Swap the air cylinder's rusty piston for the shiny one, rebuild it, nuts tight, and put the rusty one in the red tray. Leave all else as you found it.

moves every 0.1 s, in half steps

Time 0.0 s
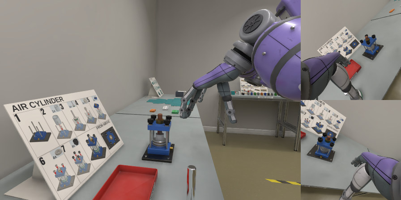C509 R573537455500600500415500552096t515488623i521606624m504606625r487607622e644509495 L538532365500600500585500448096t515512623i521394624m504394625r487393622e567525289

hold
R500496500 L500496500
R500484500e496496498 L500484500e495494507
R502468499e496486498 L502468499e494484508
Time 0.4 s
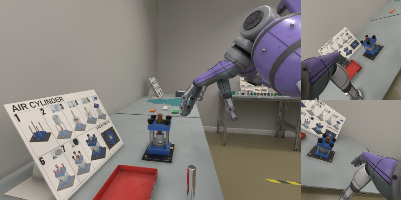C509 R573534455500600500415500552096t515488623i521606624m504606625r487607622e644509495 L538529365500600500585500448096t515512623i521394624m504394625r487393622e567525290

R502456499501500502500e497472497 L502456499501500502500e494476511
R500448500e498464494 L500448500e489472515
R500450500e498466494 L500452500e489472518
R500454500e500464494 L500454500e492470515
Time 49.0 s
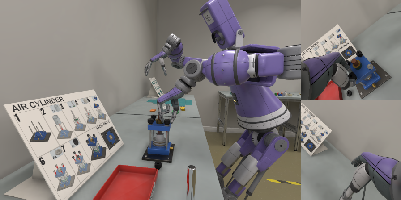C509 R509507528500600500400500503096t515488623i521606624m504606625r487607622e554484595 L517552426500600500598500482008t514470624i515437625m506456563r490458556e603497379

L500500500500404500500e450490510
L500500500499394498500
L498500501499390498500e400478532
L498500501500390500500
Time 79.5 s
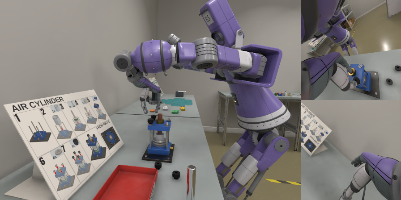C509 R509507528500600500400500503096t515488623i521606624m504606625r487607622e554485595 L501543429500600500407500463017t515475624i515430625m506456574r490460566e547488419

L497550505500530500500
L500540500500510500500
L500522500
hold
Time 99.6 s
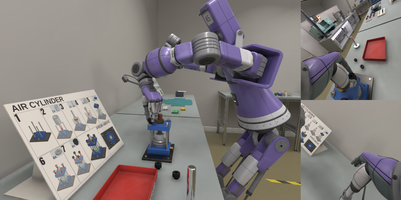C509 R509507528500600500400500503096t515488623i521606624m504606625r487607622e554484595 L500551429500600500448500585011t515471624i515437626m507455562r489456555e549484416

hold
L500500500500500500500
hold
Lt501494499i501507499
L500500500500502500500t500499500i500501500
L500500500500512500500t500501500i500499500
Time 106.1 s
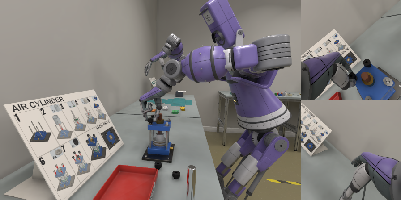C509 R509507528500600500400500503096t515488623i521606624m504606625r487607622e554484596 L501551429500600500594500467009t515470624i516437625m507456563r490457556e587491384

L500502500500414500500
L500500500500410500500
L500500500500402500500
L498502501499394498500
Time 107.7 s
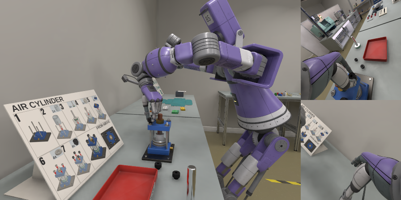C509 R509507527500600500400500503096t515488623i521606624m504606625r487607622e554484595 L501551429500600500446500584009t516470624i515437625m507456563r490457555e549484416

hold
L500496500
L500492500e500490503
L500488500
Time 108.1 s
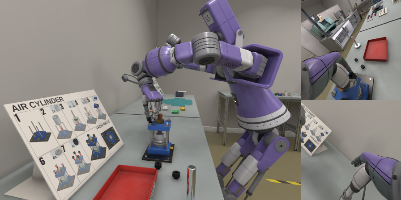C509 R509507527500600500400500503096t515488623i521606624m504606625r487607622e554484596 L501550429500600500446500584009t516470624i516437625m507456563r490457555e549483416

L500488500
L500490500
L500490500
hold
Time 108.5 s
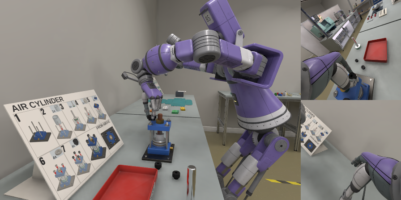C509 R509507527500600500400500503096t515488623i521606624m504606625r487607622e554484596 L500548429500600500446500584009t517470624i516437625m507456563r490457555e550482416

hold
hold
L498490504500512500500
L494484511500528500500
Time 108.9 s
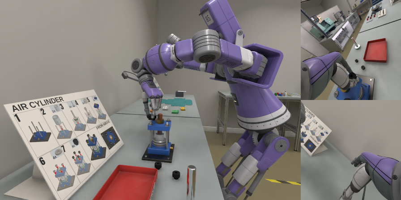C509 R509507527500600500400500503096t515488623i521606624m504606625r487607622e554484596 L500547430500600500450500586009t517470624i516437625m507456563r490457555e550481416

L482504534500548500500
L469530562500566500500
L461546577500576500500t500489498e479508534
L460550578500578500500e479508537
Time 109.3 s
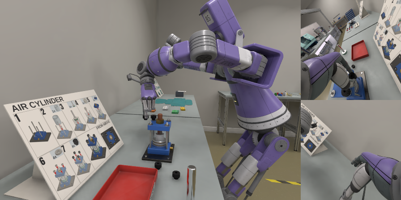C509 R509507528500600500400500503096t515488623i521606624m504606625r487607622e554484596 L494552441500600500493500600009t516470624i516437625m507456563r490457555e547482421

L459550581500580500500e481512536
L461552580501580502500e484514530
L464562574501582502500
L466570567501584502500
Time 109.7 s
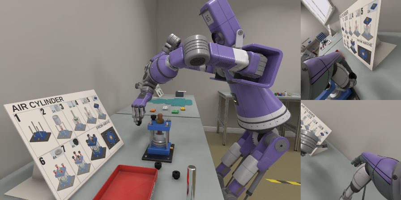C509 R509507528500600500400500503096t515488623i521606624m504606625r487607622e554484596 L486564458501600499552500585009t516470624i516437625m507456563r490457555e543485428

L476582548501584502500
L487588527501580502500
L495580512503558500500e509548474
L498560501504532502500e507544481
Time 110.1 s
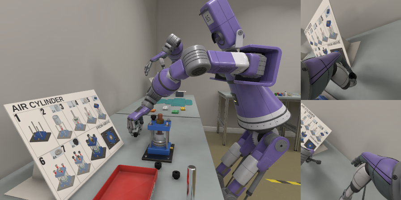C509 R509507527500600500400500503096t515488623i521606624m504606625r487607622e554484596 L482581466501600499589499545009t516470624i516437625m507456563r490457555e544495425

L499538498503512503500
L500520497
hold
hold
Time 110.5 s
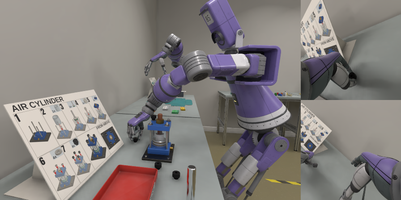C509 R509507528500600500400500503096t515488623i521606624m504606625r487607622e554484596 L482586466500600500592500540009t516470624i516437625m507456563r490457555e544499424

hold
L500502500
hold
L500502500500502500500t500495499i500505499
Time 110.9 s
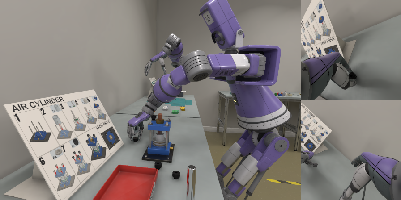C509 R509507528500600500400500503096t515488623i521606624m504606625r487607622e554484596 L482586466500600500592500540009t516470624i516437625m507456563r490457555e544499424

L500502500500504500500t500501500i500501500
L500502500500500500500i500499500
L500502500500496500500t500502500i500499500
L500502500t500502500i500498500
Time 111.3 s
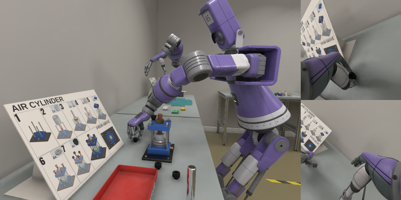C509 R509507527500600500400500503096t515488623i521606624m504606625r487607622e554484596 L482587465500600500592500540012t516472624i515435625m507456563r490457555e544499424

L500500500500502500500t500503500i500497500
L500494500500504500500t500503500m500500501
L499484498500500500500m500501505r500502505
L500470500500504500500i500499500m500502507r500501505
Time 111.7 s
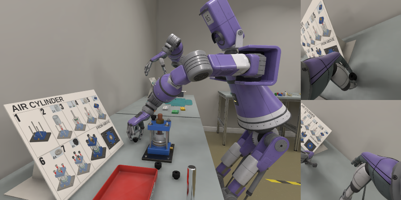C509 R509507527500600500400500503096t515488623i521606624m504606625r487607622e554484596 L482585465500600500592500539016t516475624i515432625m507456565r490458557e545498423

L500460500500516500500i500499500m500501507r500501505
L500452500500540500500m499500505r500501505e519464464
L500448500499572498500m499499503r500501505e533468444
L502450499500586500500r500501504e539476439
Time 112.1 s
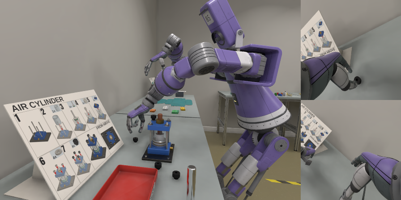C509 R509507528500600500400500503096t515488623i521606624m504606625r487607622e554484596 L482575466500600499600500508017t516475624i515431625m506457572r490459564e549492415

L505460496502576499500m500499502
L506468495502566499500
L505470496502562499500m500500501
L506472492500560500500
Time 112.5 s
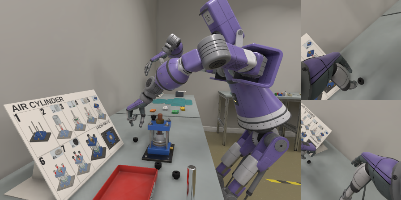C509 R509507528500600500400500503096t515488623i521606624m504606625r487607622e554484596 L483568465500600499592499462017t516475624i515431625m506456574r490460566e554487408

L509474489501556502500e519522473
L511476488501556502500e517546471
L514480485499560498500e511544482
L520476480499570498500e508532491
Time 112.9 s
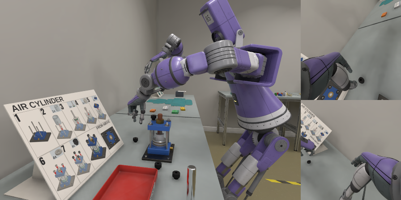C509 R509507527500600500400500503096t515488623i521606624m504606625r487607622e554484596 L485562462500600499563500422017t516475624i515431625m506457574r490460566e558493403

L524472479502578499500e500524500
L529470475502590499500e488520513
L533470471500600500500e473512529
L535464470500608500500e466500543
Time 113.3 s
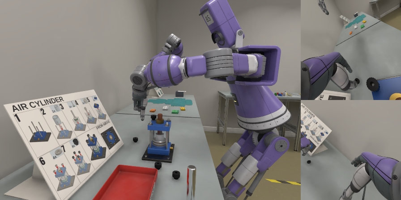C509 R509507527500600500400500503096t515488623i521606624m504606625r487607622e554484596 L491555456499600500503500400017t516475624i515431625m506457574r490460566e556497405

L536464471499608498500e460492554
L536468471497606497500e464488556
L536466468496610498500e465482554
L533470468496606498500e470482548
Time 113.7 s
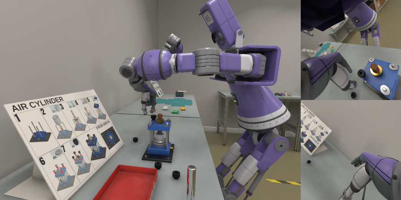C509 R509507528500600500400500503096t515488623i521606624m504606625r487607622e554484596 L499548450499600502429500430017t516475624i515431625m506457574r490460566e549495416

L529478472496606498500e479478540
L520498480496592498500e484480533
L509522492496562498500e490490525
L503534497497534500500e492506515
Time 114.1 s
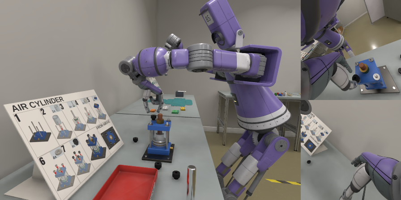C509 R509507528500600500400500503096t515488623i521606624m504606625r487607622e554484596 L504546446500600502401500483017t516475624i515431625m506457574r490460566e545492422

L500534497
L500524500497502500500
L500510500
hold
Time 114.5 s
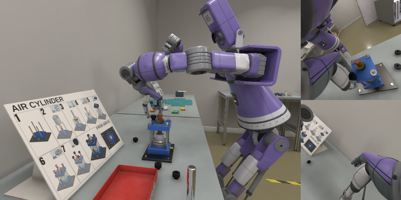C509 R509507527500600500400500503096t515488623i521606624m504606625r487607622e554484596 L504552446500600500400500493017t516475624i515431625m506457574r490460566e545494423

hold
hold
Lt500495500i500505500
hold
Lt499495500i500505500
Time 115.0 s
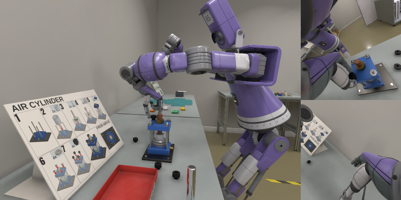C509 R509507528500600500400500503096t515488623i521606624m504606625r487607622e554484596 L504552446500600500400500493011t516471625i515434626m506457574r490460566e545494423

Lt499496500i500505500
Lt500497499i500503499
Lt501491497i501510497m500500498r500500498
Lt501484494i502516494m500500497r500500497
Lt502482494i503518494m500500497r500500497
L500500500500488500500i503518494m500500497r500500497
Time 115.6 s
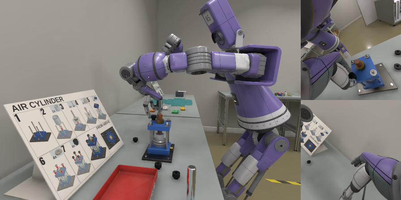C509 R509507528500600500400500503096t515488623i521606624m504606625r487607622e554484596 L504552446500600500400500493008t516469624i515437625m506456571r490460563e545494423

L500500500500468500500t501483495m500500497r500500497
L500500500500440500500m500500497r500500497
L500500500501412502500m500500497r500500497e526502448
L500500500501396502500
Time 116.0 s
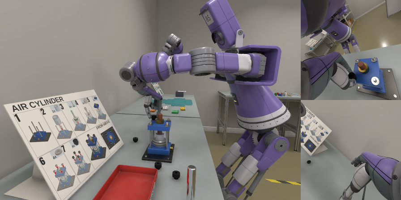C509 R509507527500600500400500503096t515488623i521606624m504606625r487607622e554484596 L504552446500600500412500452008t514469624i515437625m506456568r490460559e548495416

L499498498500388500500t503482494m500500497r500499497
L497500500500386500500e568494417
L497500500501388502500t503483495m500500497
L499500498501388502500m500499498r500499499
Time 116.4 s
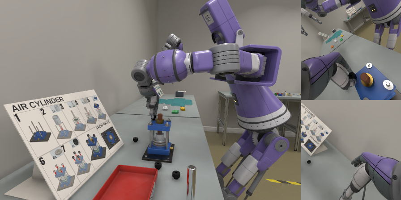C509 R509507528500600500400500503096t515488623i521606624m504606625r487607622e554484596 L504552446500600499468499405008t515469624i515437625m506456565r490459557e562494399

L499500498501390502500e582488436
L499500498501398502500
L499500498503410503500e553480467
L499500498500420503500
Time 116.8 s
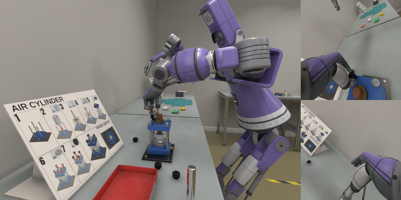C509 R509507528500600500400500503096t515488623i521606624m504606625r487607622e554484596 L504552446501600500552499415008t516469624i515437625m506455563r490458556e577491388

L500500500501424502500
L500500500501428502500
L500500500500428500500
Re502500499 L499500498500422500500e493504504
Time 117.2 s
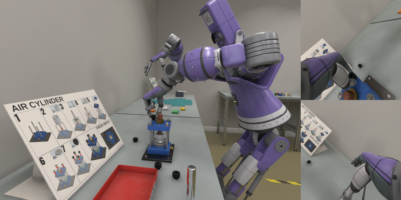C509 R509507527500600500400500503096t515488623i521606624m504606625r487607622e554484595 L504552446500600500589500455008t515469624i515437625m506455563r490458556e581489386

L499500498500416500500
L499500498500412500500
L500500500500402500500e441488539
L500500500500392500500
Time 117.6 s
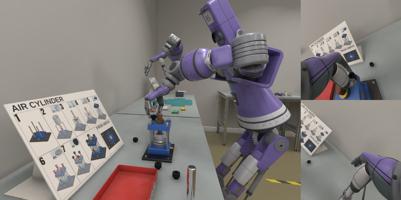C509 R509507528500600500400500503096t515488623i521606624m504606625r487607622e554484595 L504552446501600500599499512008t516469624i515437625m506455563r490458556e572488391

L499500498500392500500e422488563
L499500498499390498500
L500500500499390498500e428498576
L500500500499388498500e437500577
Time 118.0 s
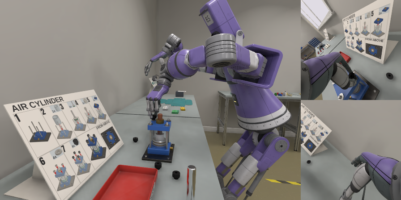C509 R509507528500600500400500503096t515488623i521606624m504606625r487607622e554485595 L504552446500600501549499587009t515470624i515437625m506455563r490458556e556487406

L500502500499390498500e447482579
L500500500499392498500e457458581
L500498500499412498500e472464562
L500500500500440500500
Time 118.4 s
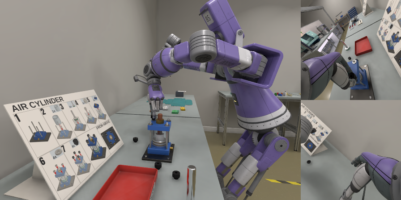C509 R509507528500600500400500503096t515488623i521606624m504606625r487607622e554485595 L504552446500600500475500597009t515470624i515437625m506455563r490458556e547481421

L500500500500468500500
Lt504482494i503516494r500499500
hold
hold
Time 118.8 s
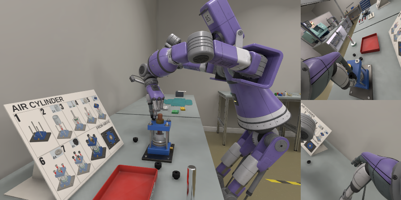C509 R509507528500600500400500503096t515488623i521606624m504606625r487607622e554485595 L504552446500600500461500592008t515469624i516437625m506455563r490457556e546482423

L500500500500502500500t501491498i500509498
L500498500500508500500t499500500i499500500r500501500
L500498500500524500500t500501500
L500496500500544500500t500502500i501499500
